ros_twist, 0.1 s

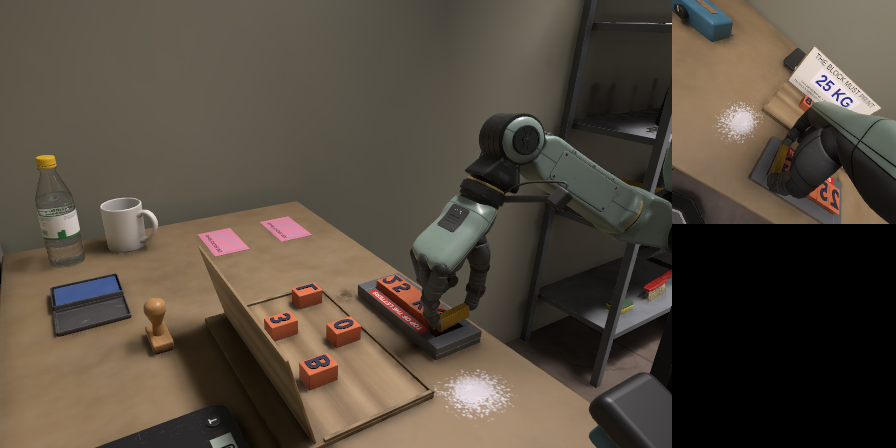R 456 59 62, -11 -6 -99, 90 42 -12, 33, tips 20 20 149, 19 90 150, 8 54 75, -14 51 67. Camera 700 665 464, -10 -92 -39, -99 10 1

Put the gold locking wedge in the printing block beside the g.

twist: {linear: {x: 0.011, y: 0.000, z: -0.034}, angular: {x: -0.11, y: 0.16, z: 0.00}}
gripper: {position: 0.018}
thumb: {thumb_x: 0.000, thumb_y: 0.000, thumb_z: 0.000}
index: {index_x: 0.000, index_y: 0.000, index_z: 0.000}
middle: {middle_x: 0.000, middle_y: 0.000, middle_z: 0.000}
ring: {ring_x: 0.000, ring_y: 0.000, ring_z: 0.000}
